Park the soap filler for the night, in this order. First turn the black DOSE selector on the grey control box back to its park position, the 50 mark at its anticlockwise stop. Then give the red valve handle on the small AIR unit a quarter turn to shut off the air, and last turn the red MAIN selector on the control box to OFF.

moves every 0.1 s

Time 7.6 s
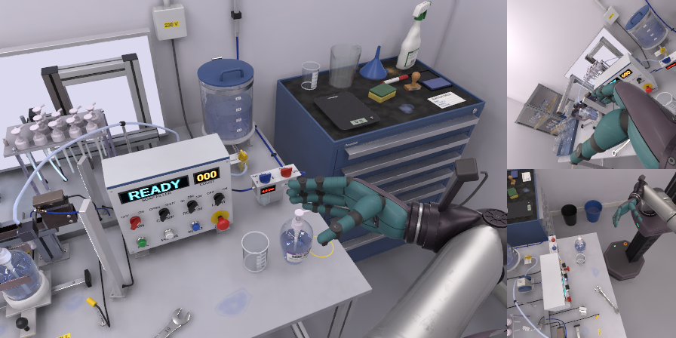C542 R520602343403505474475513596096t515488623i521606624m504606625r487607622l472604602e514602269

R502500500
hold
Ri501500500r500489501l500498501
R501499500i502500500m501500500r500458494l502476507
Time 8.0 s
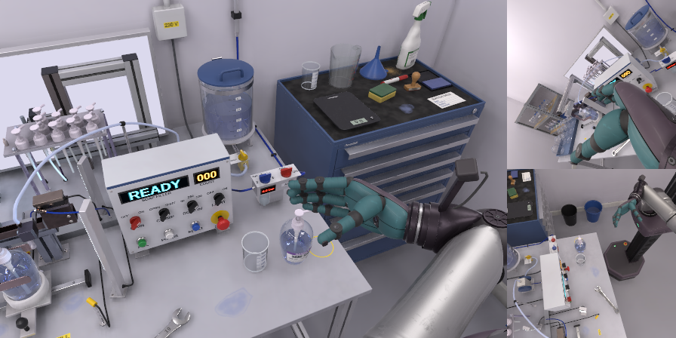C542 R520603343403505474475514596096t515488623i521606624m504606625r487604622l472604603e514602269

Ri502500500m502500500r502437467l506446496
Rm502500500r503449447l507439468
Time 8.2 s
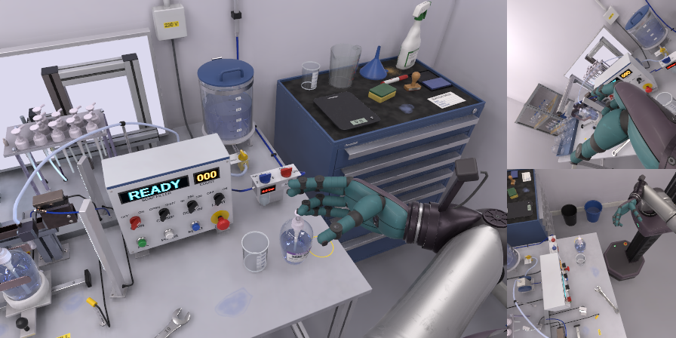C542 R520602343403505474475514596096t515488623i523605624m505606625r488563614l474577609e514602269

Rr502477457l505461455
Rl501489465
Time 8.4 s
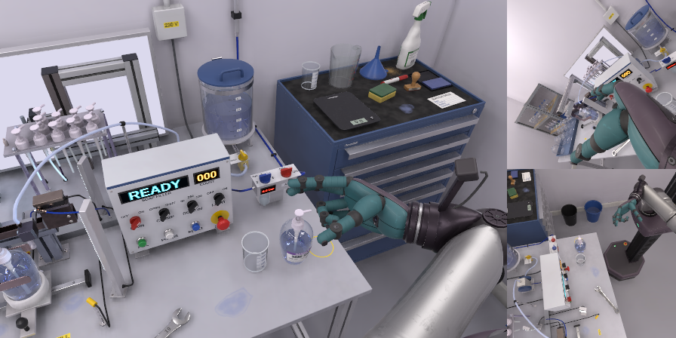C542 R520602343403505474475514596096t515488623i523606624m506606625r490540574l479538577e514602268

Rr500500496l500501484
Rt500501500i501499500m500499500r500500495
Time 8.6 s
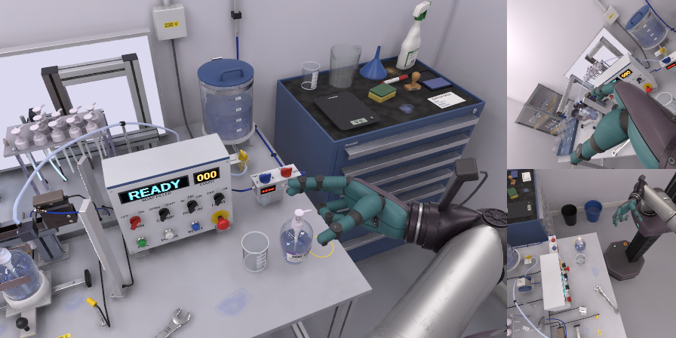C542 R520602343403505474475514596096t515488623i523606624m506606625r490540571l478539563e514602268

R501501506499502500500t500512501i500485501m500488500l501500497e502496497
R499504515498504500500i500485501e505487495
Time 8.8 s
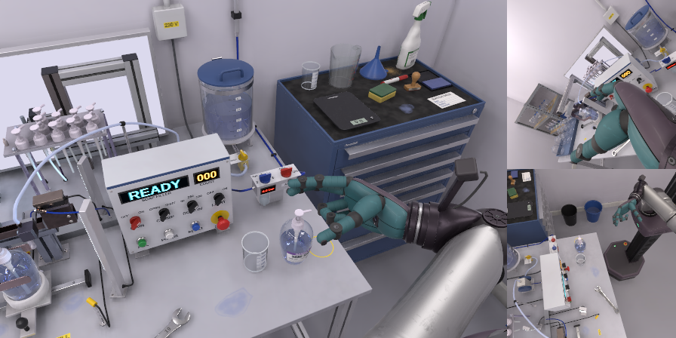C542 R520602343403505475476514596096t515491624i524601625m506603625r490540567l479539561e514602268

R497508526495509501500t500514501i500487500m500488500e511479488
R494512536492514501500t500512500i500489500m500488500e513480482
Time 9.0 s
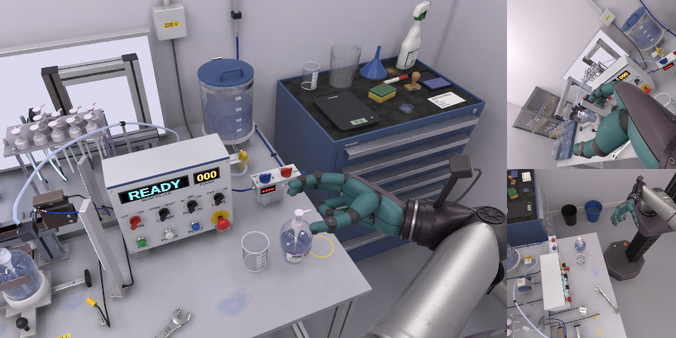C542 R519604347402504478479516597077t515500624i523590625m506594625r490540566l479539560e516598268

R490518543490519501500t500513500i500488500m500488500
R485525546489521500500t500513500i500488500m500488500
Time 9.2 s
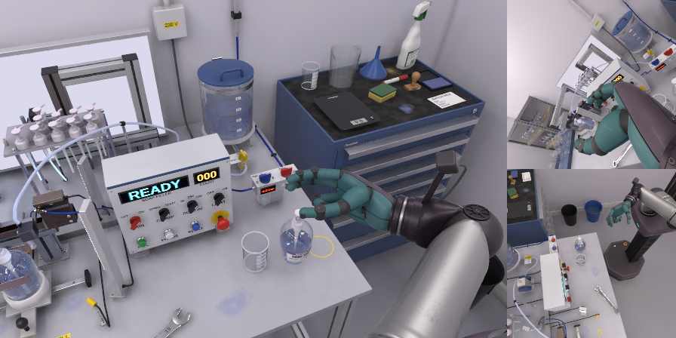C542 R518606354401502488488521597061t515508624i523583625m506586625r490540566l479539560e518595265

R480533546488522500500t500512500i500488500m500488500
R476539544488522500500t500510500i500488500m500488500e500529480
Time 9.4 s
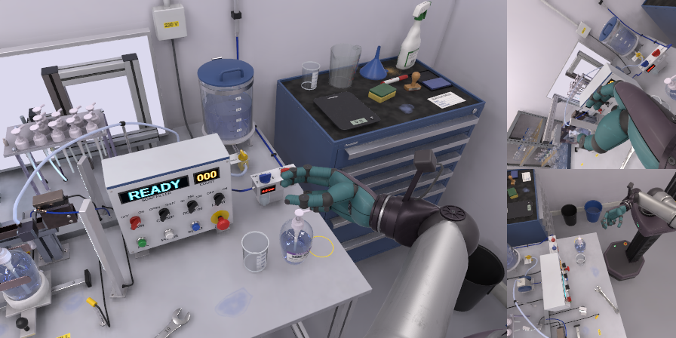C542 R514611363400502500500528596046t515516624i523575625m506579625r490540566l479539560e518598263

R474543540488522500500t500509500i500495500m500488500e499540478
R473545535489522500500t500508500i500495500m500495500e501542476
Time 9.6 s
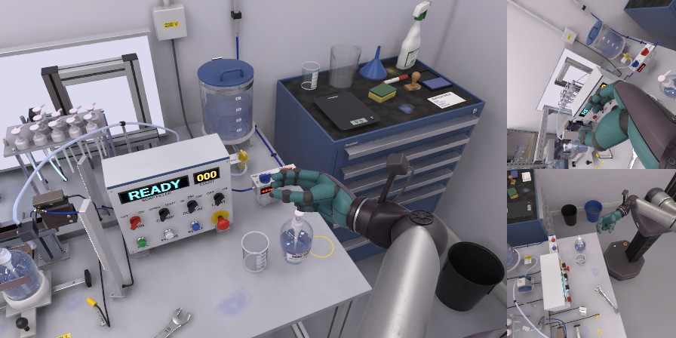C542 R510618371401502512512534593034t515521624i523569625m506571626r490540566l479539560e517604260

R471548531489522501500t500503500m500496500
R470549528489522501500t500499500i500499500m500499500
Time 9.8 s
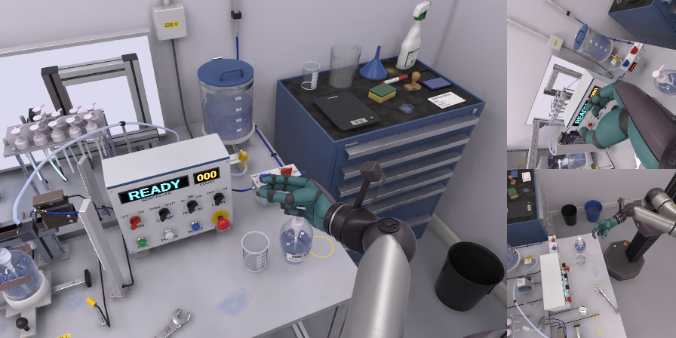C542 R505626377403503524523540589028t515525625i523567626m506569626r490540566l479539560e518610256

R468551525488522501500t500506499i500496499m500494499r500501499l500500499
R467551522488522500500t500501500i500499500m500499500r500501500e505500492
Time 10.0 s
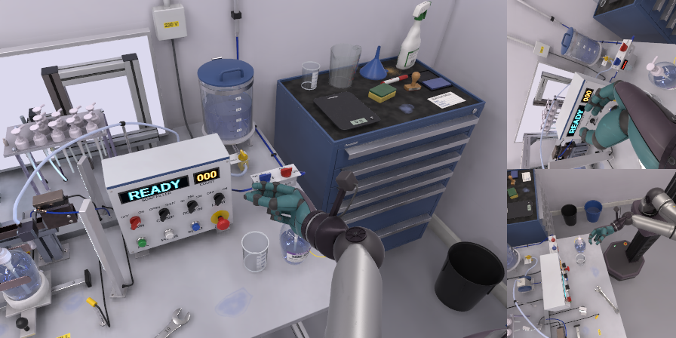C542 R499635382407504535533546582027t515525624i523567625m506567625r490540566l479539560e518612254

R466552520488522500500t500507499i500496500m500497499r500501499e501498499
R466552518489522500500t500499500i500502500m500502500r500500501e497493509
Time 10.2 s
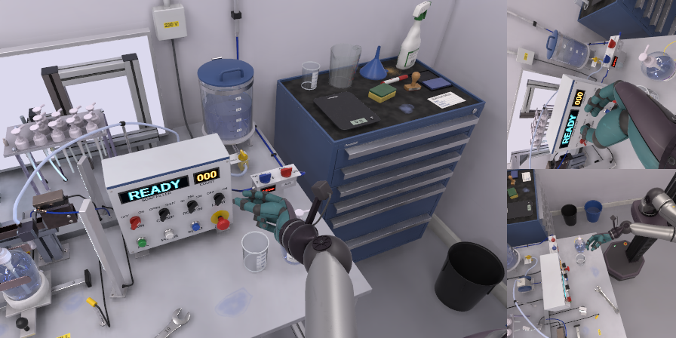C542 R494644386412507546543552574022t515528624i523565625m506566625r490540566l479539559e519613254

R466552517489522500500r500499500e493481521
R465552516489522500500r500499500e490464537
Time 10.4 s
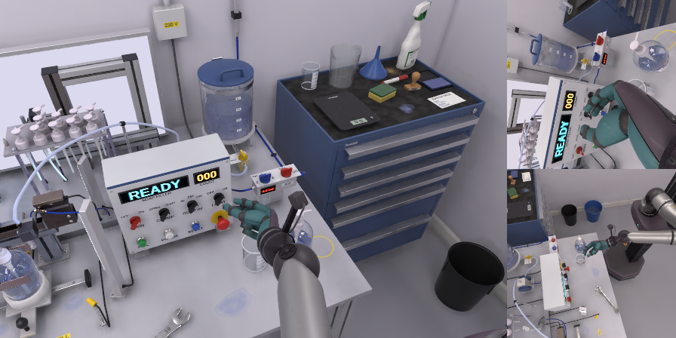C542 R488653389418510557552556564023t515528624i523566625m506566625r490540566l479539559e518611256

R464551516488521500500
R463550516489521501500r500501500
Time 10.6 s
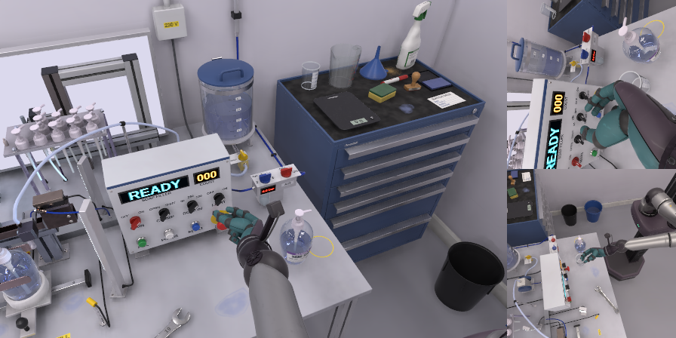C542 R482663393426514566559560553025t515527624i523567625m506567625r490540566l479539559e516604263

R464546515489521501500
R466541515489521501500e493469586
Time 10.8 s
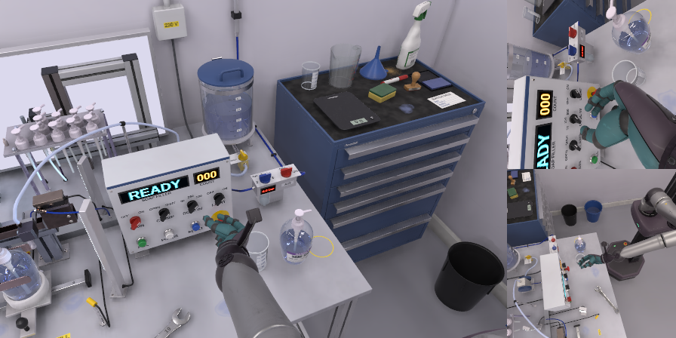C542 R476672396435518574565564542025t515527624i523567625m506567625r490540566l479539559e514596276

R473530514489519501500e497479580
R480520514490516501500e500489569
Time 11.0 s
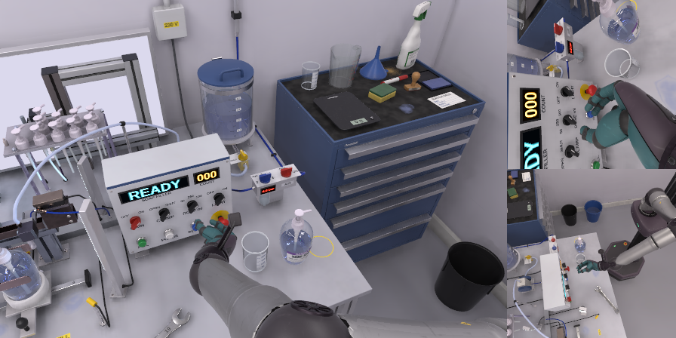C542 R470678399444522580569567529025t515527624i523567625m506567625r490540566l479539559e513592291

R489510510493511500500e502495548
R495504505496506500500e502498527
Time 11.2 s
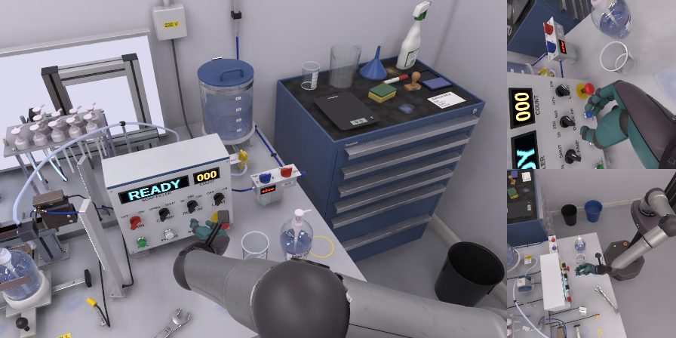C542 R468681401451526583570568520025t515527624i523567625m506567625r490540566l479539559e513591300

Re501499511
hold
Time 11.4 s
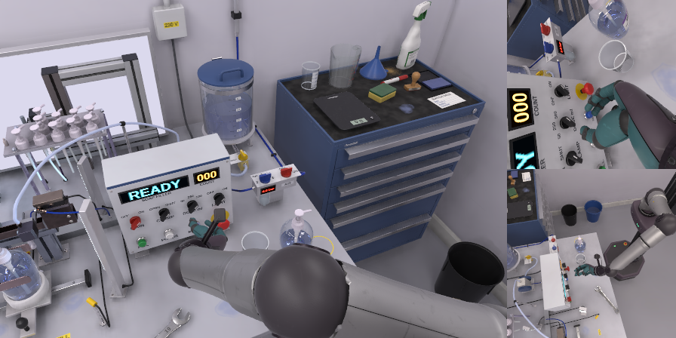C542 R467681401452527584571568518025t515527624i523567625m506567625r490540566l479539559e513590303

hold
R502500500
hold
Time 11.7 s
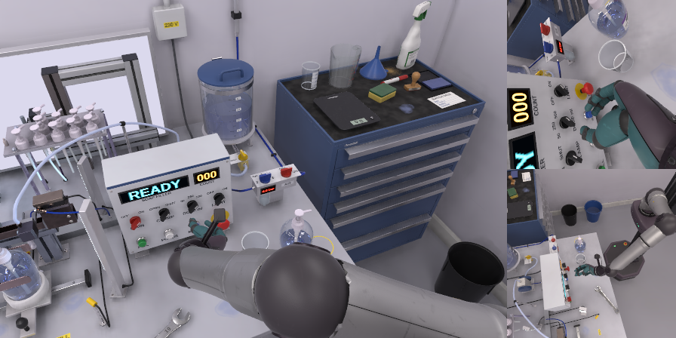C542 R467681401452527583571568518025t515527624i523567625m506567625r490540566l479539559e513590303

hold
R503499500
hold
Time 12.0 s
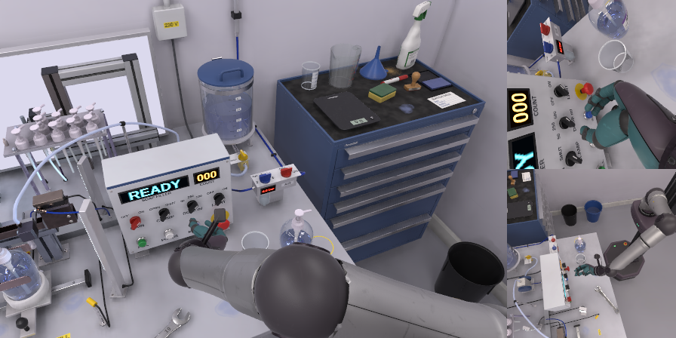C542 R468682402452527583571568518025t515527624i523567625m506567625r490540566l479539559e513590303

hold
hold
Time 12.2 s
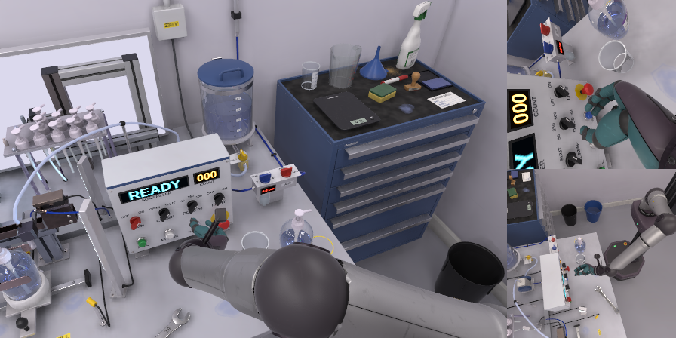C542 R468682402452527583571568518025t515527624i523567625m506567625r490540566l479539559e513590303

R497501511
R492503523
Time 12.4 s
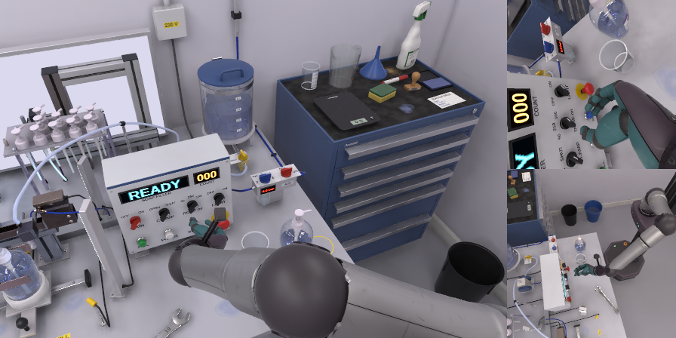C542 R467682403452527583571568518025t515527624i523567625m506567625r490540566l479539559e513591304

R488504533
R488504533t500504500i500496500m500496500
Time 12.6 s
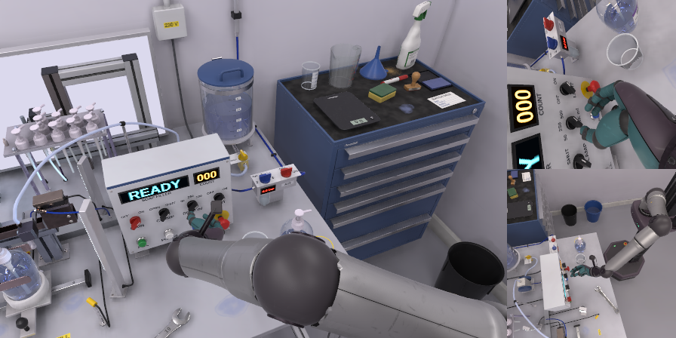C542 R465683409452528584571568518025t515527624i523567625m506567625r490540566l479539559e513593309

R490503524500499500500
R494501516t500504500m500495500
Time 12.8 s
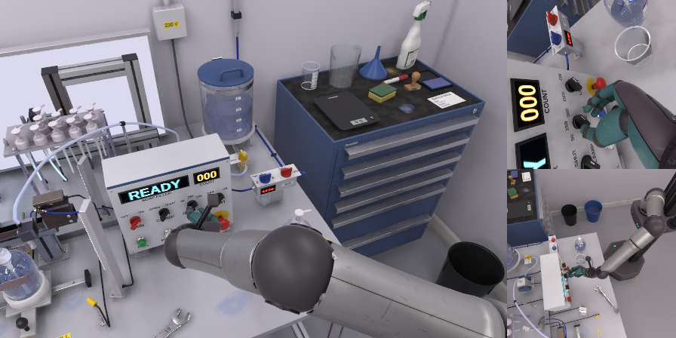C542 R463684414452528583571568518018t515530624i524564625m506564625r490540566l479539559e513596314

R497500507t500503500i500496500m500495500
Rt500503500i500496500m500495500
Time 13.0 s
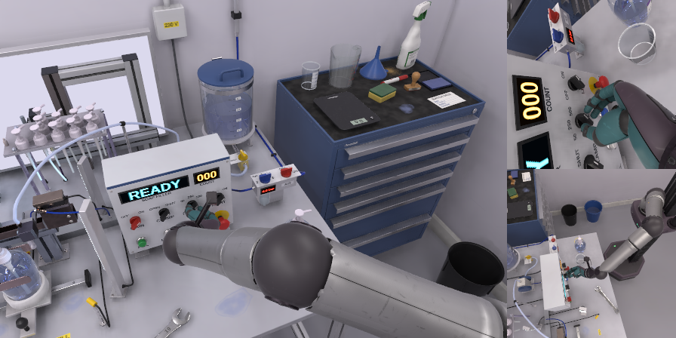C542 R462684415452528583571568519014t515532624i524562625m506561625r490540566l479539559e513597316

Rt500503500i500496500m500495500
R501499500501499499500t500503500i500496500m500495500
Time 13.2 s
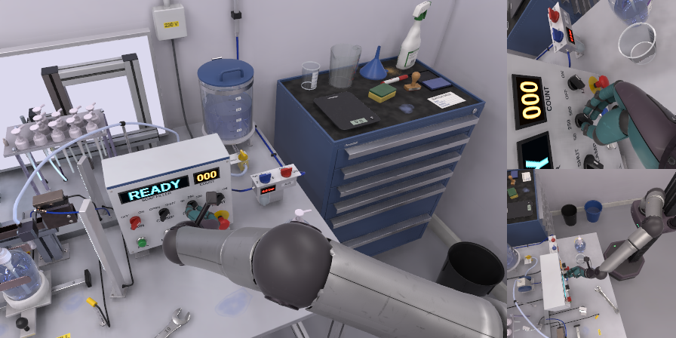C542 R462684415452528583571568519010t515534624i524559625m506558625r490540566l479539559e513597316

R501499500506497490500t500503500i500496500m500495500
R501499500513493479500t500504500i500496500m501500500
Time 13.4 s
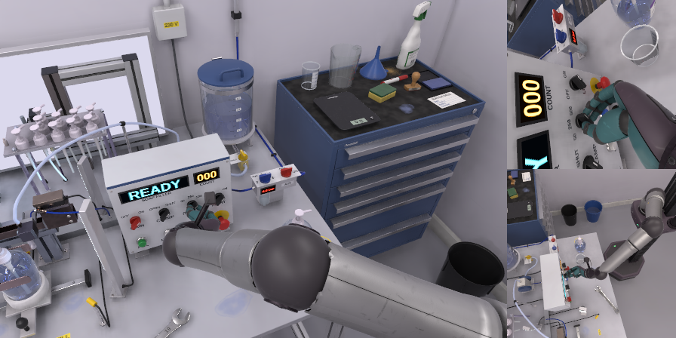C542 R462684415452528583574563522006t515535624i524557625m506556626r490540566l479539559e512598315

R501499499519489467500t500504500i500496500m500501500
R501499499524486460500t500502499i500499499m500498499
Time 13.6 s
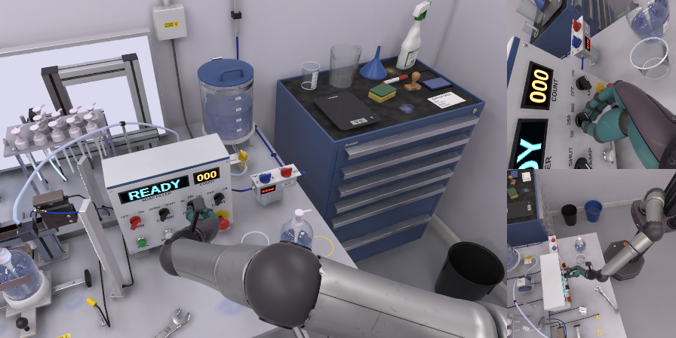C542 R462684415452528583583543534007t516535625i524558626m506557625r490540566l479539559e510603313

R501499499526485456500t500508497i499495498m499494498r500500498l500501499
R501498499528485455500t499514494i498491496m499491496r500500497l501500497
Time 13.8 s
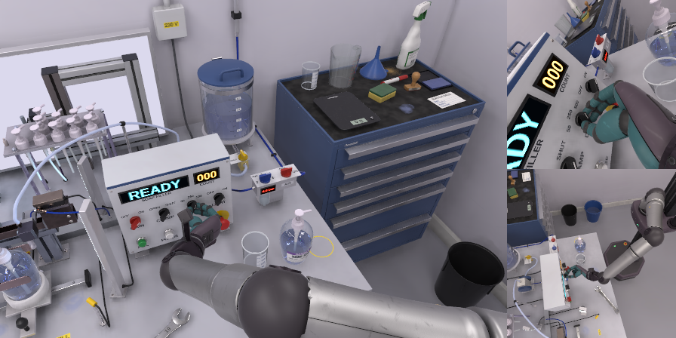C542 R462684415451528583587514546004t516536624i524558625m506554625r490541565l479539558e508610309

R501498499528485455500t500516494i498490496l501501497
R500499498528485455500r500500497
